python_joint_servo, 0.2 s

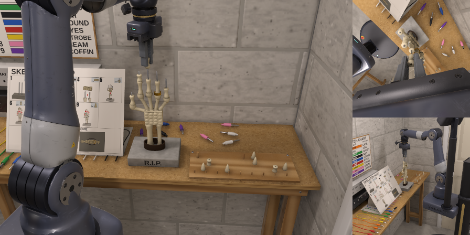R joints 5 21 67 0 91 -84, 501 -36 346, 0 1 -100, 98 -19 0, 14. Torso joints 508. Base. Camera -329 -404 674, 82 28 -50, 31 -95 -1
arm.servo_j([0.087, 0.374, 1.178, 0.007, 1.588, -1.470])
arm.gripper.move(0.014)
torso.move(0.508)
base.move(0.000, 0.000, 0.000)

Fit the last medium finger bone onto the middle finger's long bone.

arm.servo_j([0.087, 0.377, 1.217, 0.007, 1.546, -1.471])
arm.gripper.move(0.000)
